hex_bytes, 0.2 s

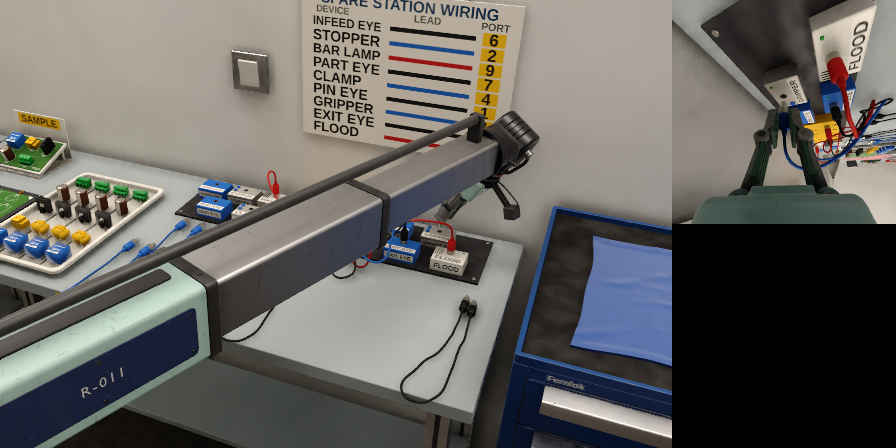R 228 672 1160, -37 87 33, -67 0 -75, 13. Base. Camera 753, 1 52 86, 100 -1 0

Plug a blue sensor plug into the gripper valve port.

82C80084C800800800FF0800800800
